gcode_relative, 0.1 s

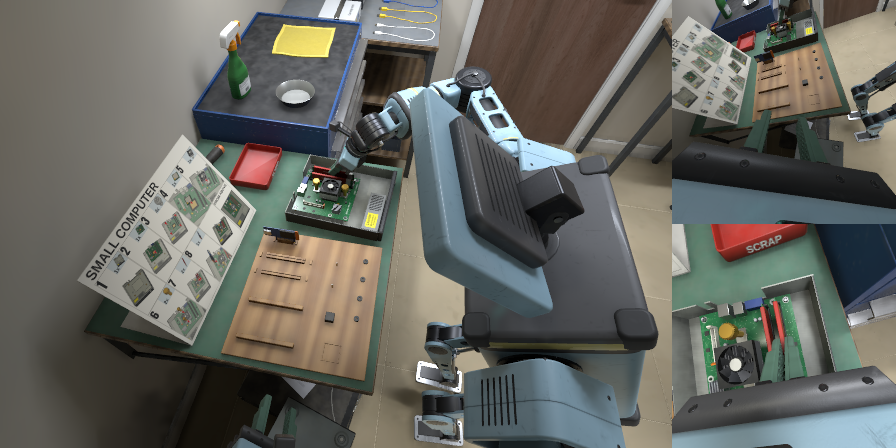R 530 -389 59, 51 -3 -86, -7 -100 0, 5. L 476 319 246, 15 -80 -58, -87 17 -46, 36. Base. Camera 366 412 911, 11 -57 -81, -98 -20 0

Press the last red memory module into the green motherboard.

T1 G91 G1 X-0.4 Y-0.5 Z-1.9 A0.0 B0.0 C0.0 S0.0
